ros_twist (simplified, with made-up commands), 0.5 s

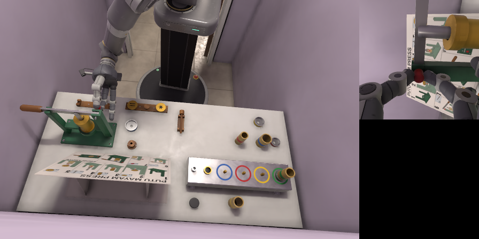R 602 -219 1022, 99 11 -5, -5 0 -100, 13, tips 0 -20 175, 30 94 176, 0 17 178, -30 96 176. Base. Camera 951 95 1771, -43 0 -90, -17 98 8

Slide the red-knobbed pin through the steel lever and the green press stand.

twist: {linear: {x: 0.000, y: 0.000, z: 0.000}, angular: {x: 0.00, y: 0.00, z: 0.00}}
gripper: {position: 0.036}
thumb: {thumb_x: 0.000, thumb_y: -0.021, thumb_z: 0.001}
index: {index_x: 0.000, index_y: 0.034, index_z: -0.018}
middle: {middle_x: 0.000, middle_y: 0.027, middle_z: 0.001}
ring: {ring_x: 0.000, ring_y: 0.039, ring_z: -0.026}
cmd_vel: {linear: {x: 0.000, y: 0.000}, angular: {z: 0.000}}
